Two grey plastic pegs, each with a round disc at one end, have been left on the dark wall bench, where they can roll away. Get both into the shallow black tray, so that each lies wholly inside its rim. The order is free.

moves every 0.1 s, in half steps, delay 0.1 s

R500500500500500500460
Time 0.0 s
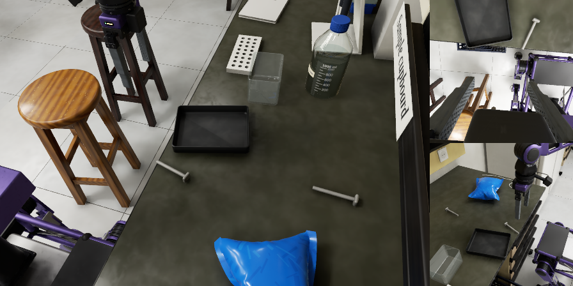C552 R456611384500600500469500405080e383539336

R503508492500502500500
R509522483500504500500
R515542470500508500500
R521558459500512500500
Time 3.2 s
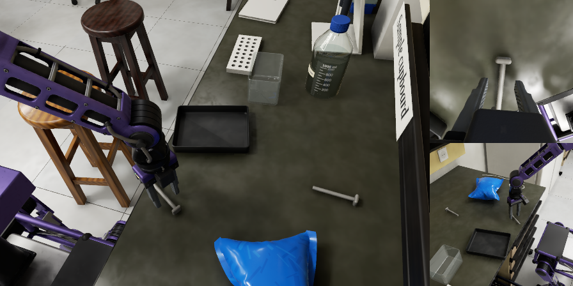C552 R467666336500600500424500435040e399546327

hold
R500504500
hold
hold
R500498500500500500460
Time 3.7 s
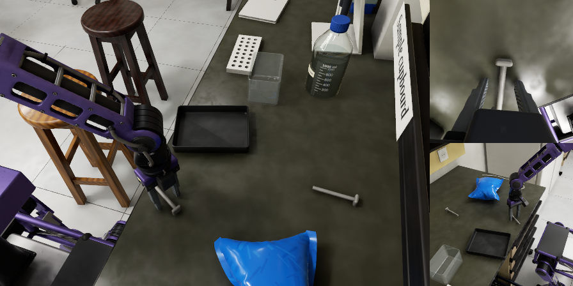C552 R467668336501600500424500435040e401547327

hold
hold
hold
hold
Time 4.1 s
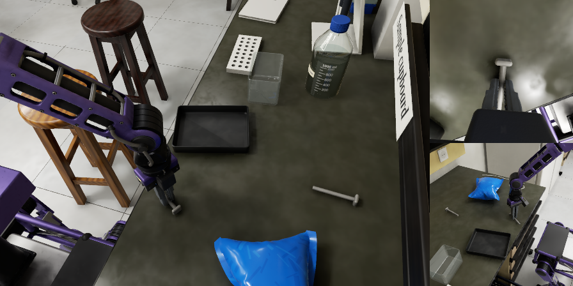C552 R467667336501600500424500435008e401547327

hold
R500498500
R503482507
R510464516500498502500
R522456538500494502500
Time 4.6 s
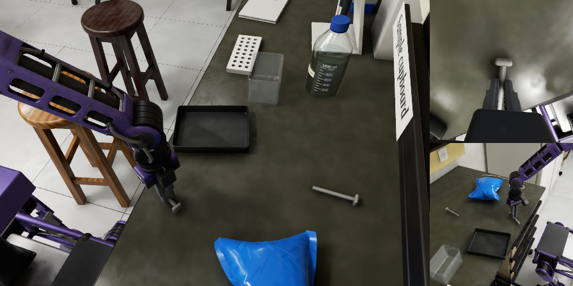C552 R468665337501600500424500435007e400547328

R537456561500490500500
R544464576500488500500
R549472583500488500500
R552480588500490500500
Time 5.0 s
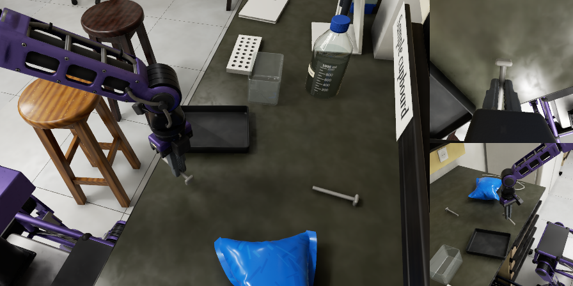C552 R476656351500600500430500429007e401548332

R552486588500490500500
R552494588500488500500
R552496590500488498500
R552500588500488498500
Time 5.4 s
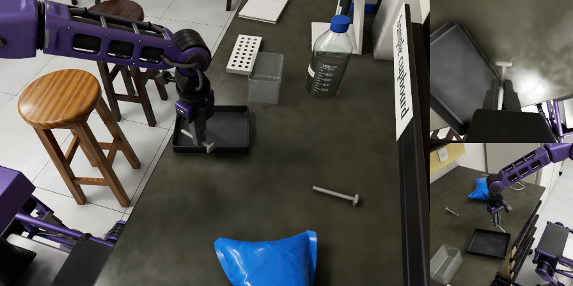C552 R488653371499600499436499423007e410558340

R551504585502488500500
R544508574502490500500
R537510561500492498500
R525512545500494498500
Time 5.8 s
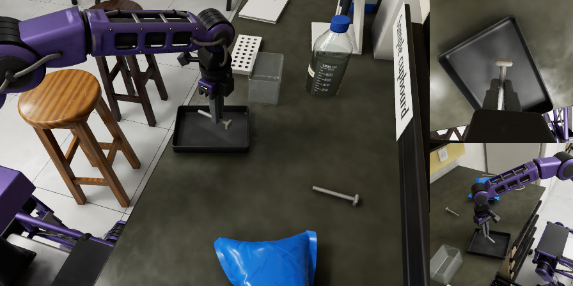C552 R498654388499600499442499418007e419574350

R518514527500496498500
R508508511
R503502505
hold
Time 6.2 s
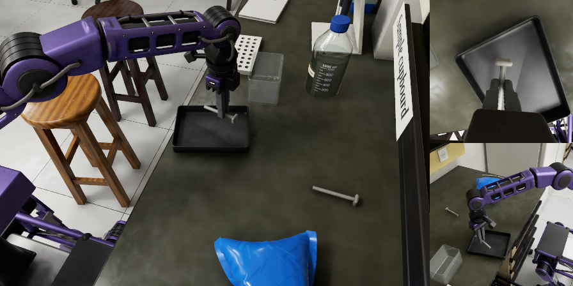C552 R501656393500600499444500417007e423584354

R500500500
R500502500
R500516500502498500500
R500532500
R500536498
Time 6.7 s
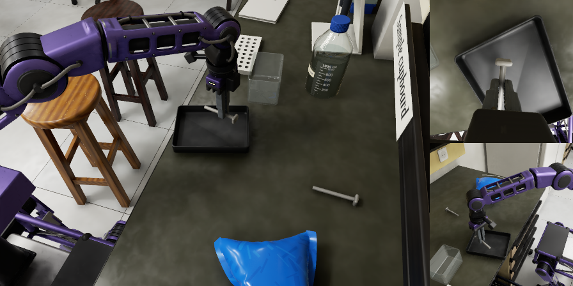C552 R501658393500600500445500417007e423584354

R500534500
R500528500
R500520500
R500510500
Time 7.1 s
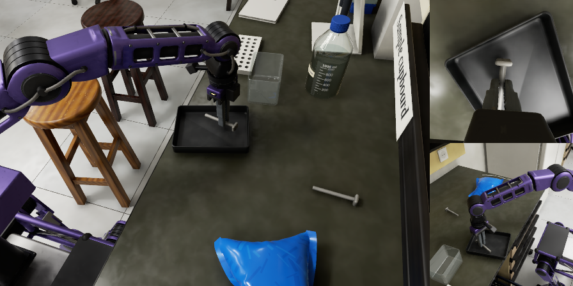C552 R501665393500600500445500416007e424586354

hold
hold
hold
R500500500500498500533
hold
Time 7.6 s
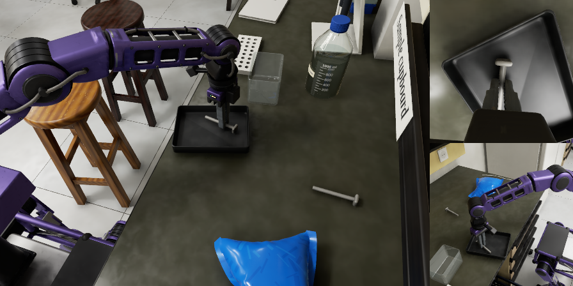C552 R501666393500600500445500416007e424586354

hold
hold
hold
hold
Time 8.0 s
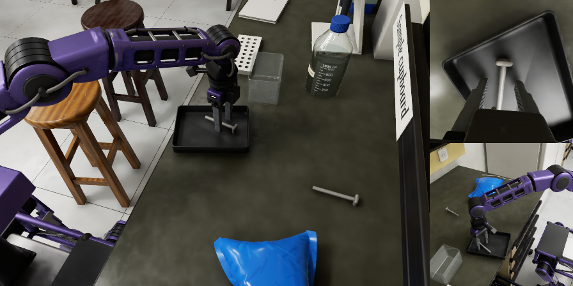C552 R501666393500600500446500416040e424586354

R500488498
R505470493
R520454479497500495500
R539450458490498486500
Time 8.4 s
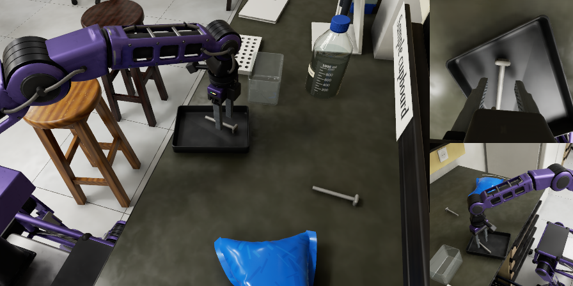C552 R502662392501600500446500416040e424586354

R557454438484494477500
R569464426483492471500
R576478421483494469500
R578486420481494468500
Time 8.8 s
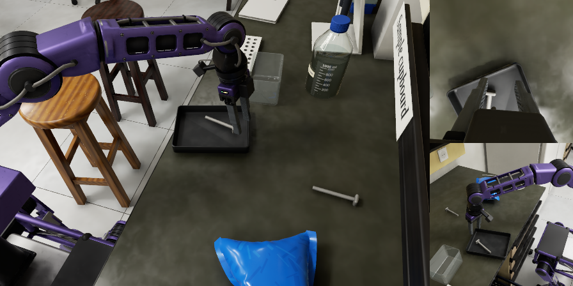C552 R515653378519598489450500414040e423582352

R578496420481492468500
R578500422483492469500
R578504422483494469500
R577510426483494469500
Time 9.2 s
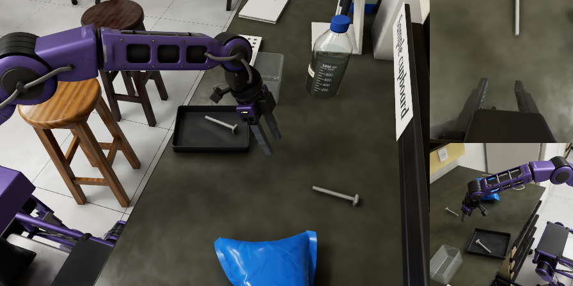C552 R533652360541588478454500411040e423580349

R572512433485494469500
R562514443488494474500
R549514460491494478500
R535516471494496485500
